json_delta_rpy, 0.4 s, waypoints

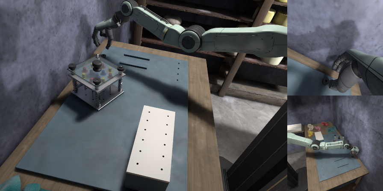R 885 -288 975, 7 -1 -100, 98 -19 7, 39, tips 19 27 149, 30 85 150, 8 85 150, -13 48 80. Base. Camera 547 664 1493, 5 -75 -66, -98 -17 12

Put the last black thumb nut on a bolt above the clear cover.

{"arm": {"position": {"x": -1.2, "y": -0.6, "z": -62.0}, "rotation": {"roll": -0.2, "pitch": -0.1, "yaw": 0.1}, "grip": 0.36, "thumb": {"thumb_x": 0.0, "thumb_y": -2.0, "thumb_z": 0.0}, "index": {"index_x": 0.0, "index_y": 1.0, "index_z": 1.0}, "middle": {"middle_x": 0.0, "middle_y": 2.0, "middle_z": 0.0}, "ring": {"ring_x": 0.0, "ring_y": -0.1, "ring_z": -0.6}}}
